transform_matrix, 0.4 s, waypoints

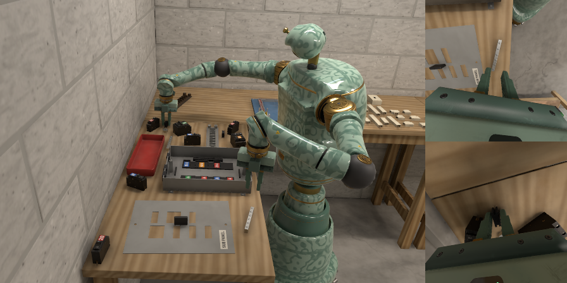R 605 -418 881, 1 0 -100, -97 24 -1, 19. L 406 352 1010, 0 -1 -100, -89 47 0, 24. Base. Camera 759 1235 1661, -21 -86 -47, -98 21 4
right matrix: -0.242 -0.970 0.011 0.605 -0.970 0.242 -0.005 -0.418 0.002 -0.012 -1.000 0.881; gripper: 0.019
left matrix: -0.466 -0.885 -0.002 0.406 -0.885 0.466 -0.007 0.352 0.007 -0.002 -1.000 1.010; gripper: 0.024
base: 0.000 0.000 0.000

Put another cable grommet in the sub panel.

right matrix: -0.241 -0.970 0.012 0.605 -0.970 0.241 -0.005 -0.417 0.002 -0.012 -1.000 0.883; gripper: 0.000
left matrix: -0.464 -0.886 0.000 0.405 -0.886 0.464 -0.006 0.352 0.006 -0.003 -1.000 1.010
